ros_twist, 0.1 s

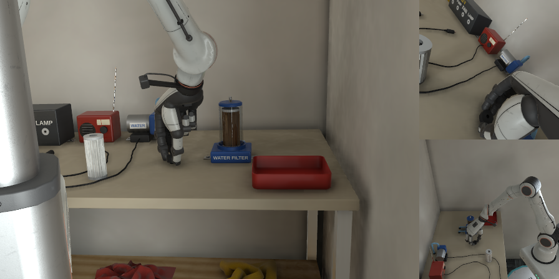R 426 -366 822, 0 0 -100, 100 9 0, 25, tips 21 44 176, 34 90 177, 9 90 177, -15 61 79, -31 60 72. Camera -600 -132 1131, 92 -30 -25, -32 -95 -4

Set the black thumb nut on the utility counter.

twist: {linear: {x: 0.000, y: 0.000, z: 0.000}, angular: {x: 0.00, y: 0.00, z: 0.00}}
gripper: {position: 0.010}
thumb: {thumb_x: 0.009, thumb_y: 0.023, thumb_z: -0.011}
index: {index_x: 0.000, index_y: 0.000, index_z: 0.000}
middle: {middle_x: 0.002, middle_y: -0.015, middle_z: -0.009}
ring: {ring_x: 0.000, ring_y: 0.000, ring_z: 0.000}
little: {little_x: 0.000, little_y: 0.000, little_z: 0.000}
